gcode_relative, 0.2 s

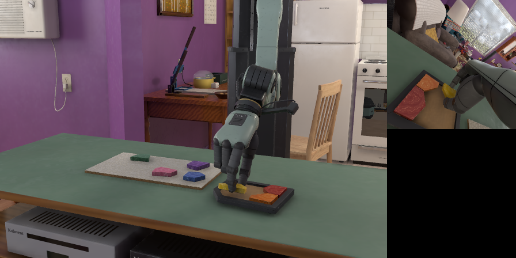R 725 -161 46, 8 -6 -99, 85 -51 10, 18, tips 20 30 148, 20 81 149, 8 54 76, -13 51 68. Base. Camera 1691 -251 389, -98 -1 -22, -1 100 0

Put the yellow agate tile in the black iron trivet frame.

G91 G1 X4.1 Y6.1 Z-2.0 A0.0 B-0.3 C1.3 S3.4
